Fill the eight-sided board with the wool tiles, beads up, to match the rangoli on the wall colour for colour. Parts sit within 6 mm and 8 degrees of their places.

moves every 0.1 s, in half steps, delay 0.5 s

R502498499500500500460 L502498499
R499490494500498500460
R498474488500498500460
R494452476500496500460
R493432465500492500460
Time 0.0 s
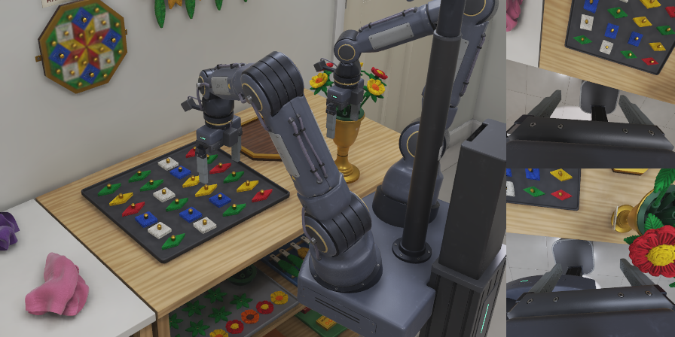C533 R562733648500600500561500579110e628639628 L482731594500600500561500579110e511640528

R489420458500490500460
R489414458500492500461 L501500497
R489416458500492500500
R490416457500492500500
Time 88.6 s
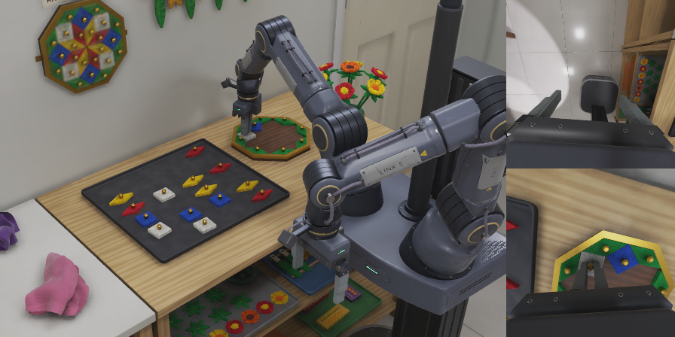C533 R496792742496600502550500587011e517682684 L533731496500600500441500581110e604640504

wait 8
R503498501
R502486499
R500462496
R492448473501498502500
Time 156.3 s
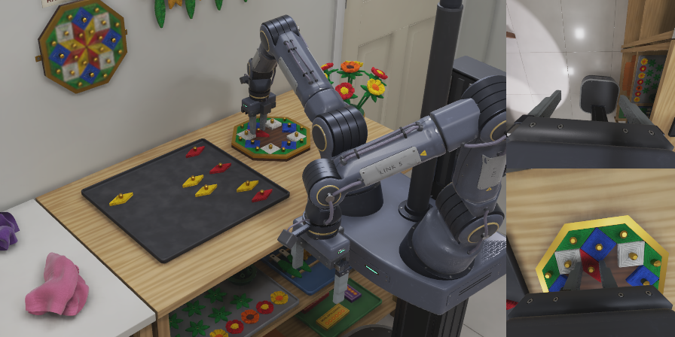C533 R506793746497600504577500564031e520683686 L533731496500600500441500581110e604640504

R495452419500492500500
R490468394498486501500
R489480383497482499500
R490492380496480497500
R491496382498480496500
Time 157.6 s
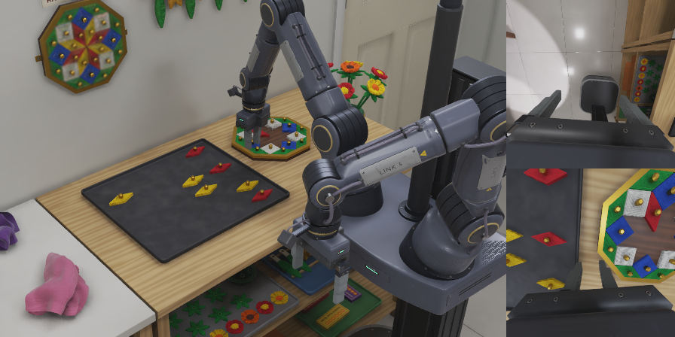C533 R501781698498600502559500581031e520654661 L533731496500600500441500581110e604640504

R500548470
R501536490
R502518499498500501500
hold
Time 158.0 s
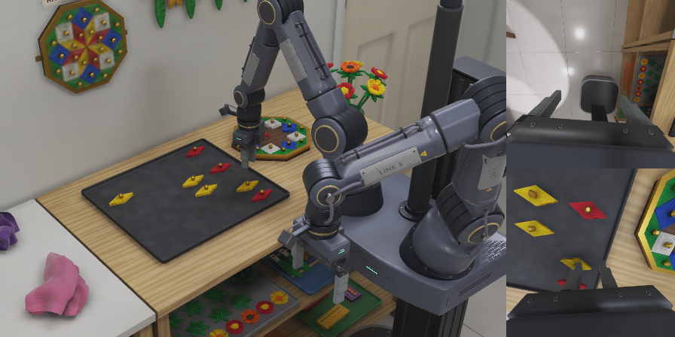C533 R498785674499600501545499589031e516653655 L533731496500600500441500581110e604640504

hold
hold
R503500501500500500477
hold
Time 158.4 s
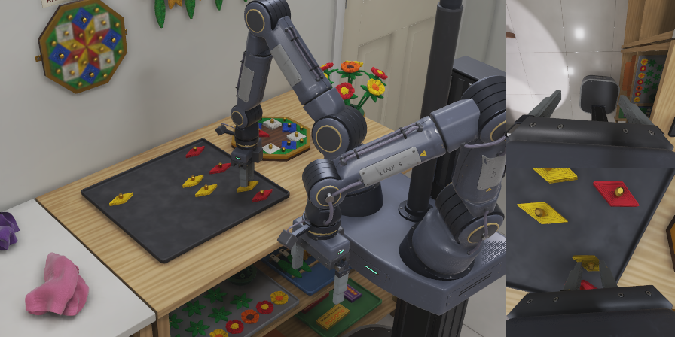C533 R498793670500600501543499590031e510658658 L533731496500600500441500581110e604640504

hold
hold
hold
hold
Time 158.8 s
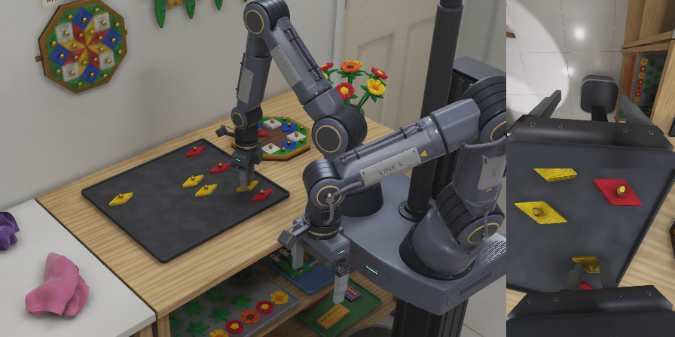C533 R498794670500600500542500591031e511658658 L533731496500600500441500581110e604640504

R503484501
R504462503500500500496
R507442521500502500500
R516434550500506500500
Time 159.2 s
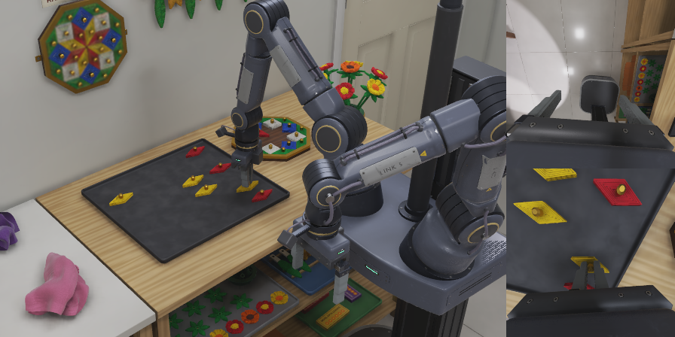C533 R498794670500600500543500591011e510659658 L533731496500600500441500581110e604640504

R520442583500510500500
R521460605500514500500
R515482615500518500500
R508496616500518500500
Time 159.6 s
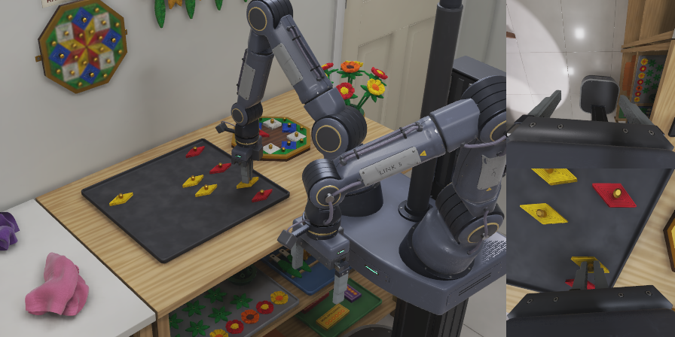C533 R498787671500600500543500590011e515654655 L533731496500600500441500581110e604640504

R506498620500518500500
R503498619500518500500
R506500620503518501500
R509502618503518501500
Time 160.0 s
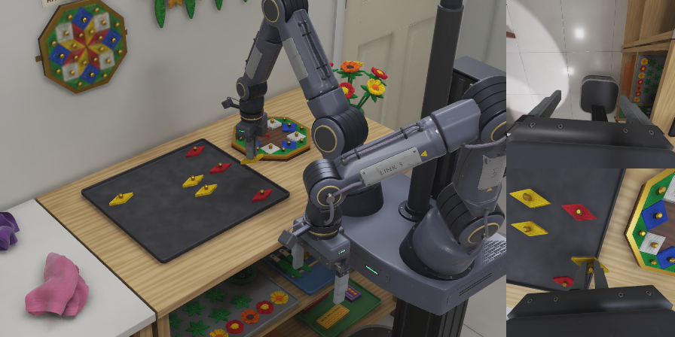C533 R502779694500600500553500585011e522652658 L533731496500600500441500581110e604640504

R516504610501516502500
R520508596500512500500
R520516574502508499500
R512526543
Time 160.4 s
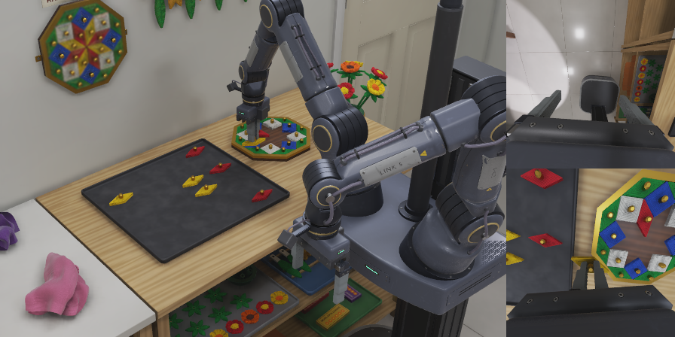C533 R502779715500600500562500579011e520660668 L533731496500600500441500581110e604640504

R508526519
R504518503
R502510499
hold
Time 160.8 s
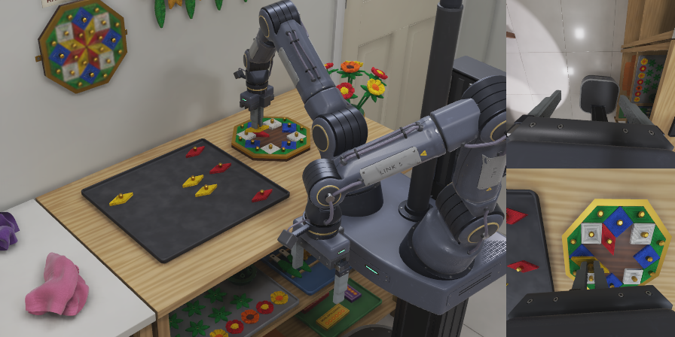C533 R506781735500600499569500573011e520670678 L533731496500600500441500581110e604640504

hold
hold
R500510500499500503500
R500522500
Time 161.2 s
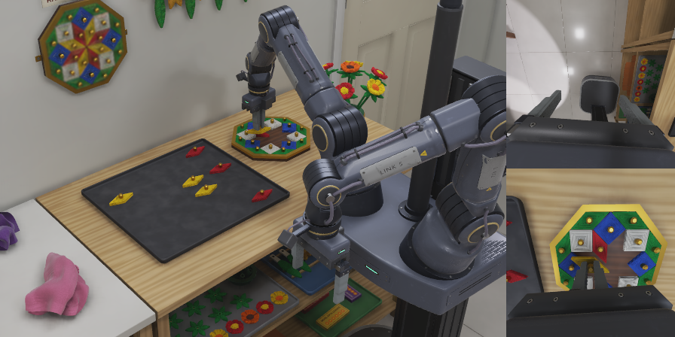C533 R507785737501600500569499572011e519674681 L533731496500600500441500581110e604640504

R502524499
R502520499
R499514498
R497508499
R497506499
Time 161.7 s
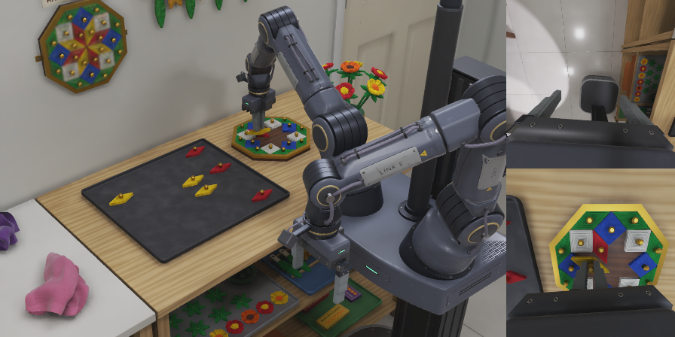C533 R507787738500600500569500572011e519676682 L533731496500600500441500581110e604640504

R500506500
hold
R502500499
hold
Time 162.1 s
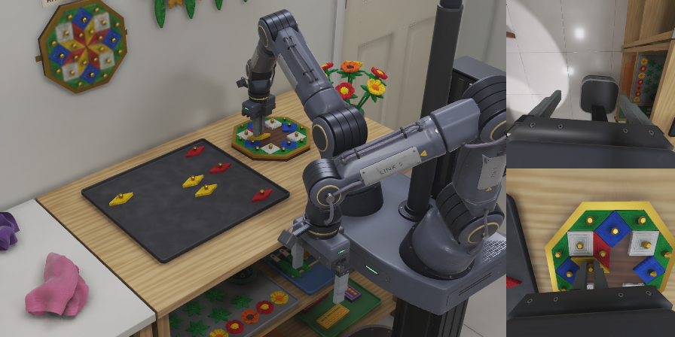C533 R506791738499600500569501572011e519678683 L533731496500600500441500581110e604640504

hold
R502498499500500500520
hold
hold
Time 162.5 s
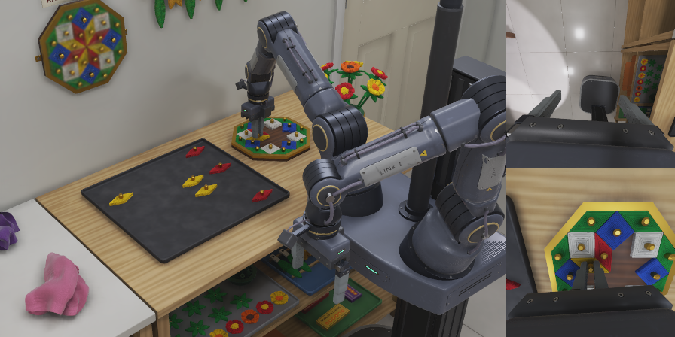C533 R506792738499600500569500572011e518679683 L533731496500600500441500581110e604640504

hold
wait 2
R501486497
R500462496
R487446475500502500500
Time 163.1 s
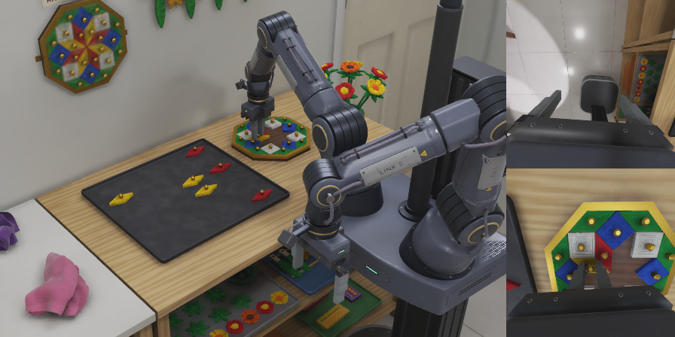C533 R506792737500600500569500572031e518679683 L533731496500600500441500581110e604640504

R467446443500506500500
R448460417500512500500
R439474405500518500500
R438490402500522500500
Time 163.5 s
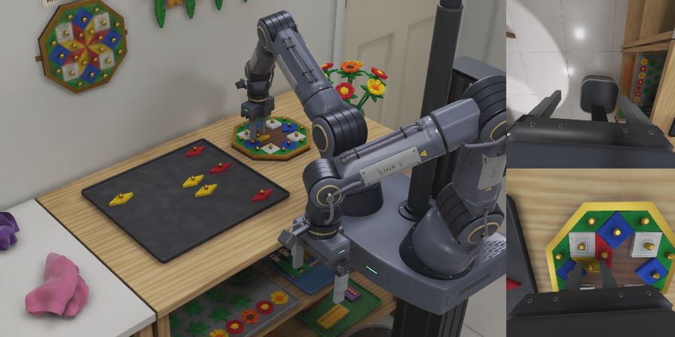C533 R506789737500600500569500572031e519676682 L533731496500600500441500581110e604640504

R438498399500524500500
R438506399498524501500e476482456
R440512403498522501500e473490462
R449528414500520500500e466504471
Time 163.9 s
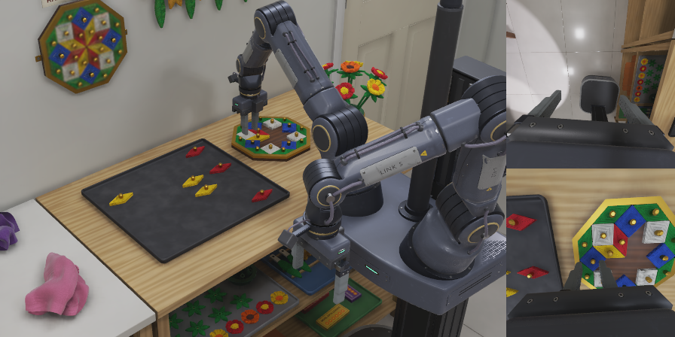C533 R494781720499600500576500565031e515666671 L533731496500600500441500581110e604640504

R462544439500516500500
R478550464500512500500
R492540486
R500526496
